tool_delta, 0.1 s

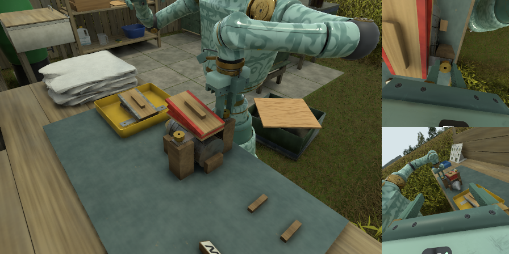R -164 161 976, 39 21 -90, -92 13 -37, 110. L 94 364 549, 0 100 0, 81 1 59, 27. Base. Camera 1397, 0 61 79, 100 0 0

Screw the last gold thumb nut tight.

R500500500 L500500499500500498490 B500500500
